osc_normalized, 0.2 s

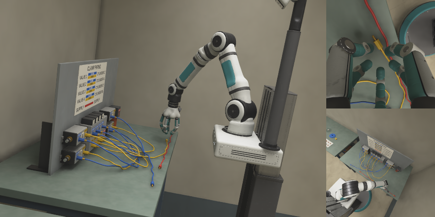R 406 -314 70, 2 -5 -100, -24 97 -5, 40, tips 0 -34 146, 24 -7 146, 14 20 147, -15 20 146, -24 -8 147. Base. Camera 285 1620 565, 9 -98 -19, -98 -12 15

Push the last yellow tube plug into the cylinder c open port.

[0.002, 0.002, -0.106, 0.037, 0.016, -0.083, 0.50, 0.000, 0.000, 0.000, 0.000, 0.000, 0.000, 0.000, 0.000, 0.000, 0.000, 0.000, 0.000, 0.000, 0.000, 0.000, 0.000, 0.000, 0.000]
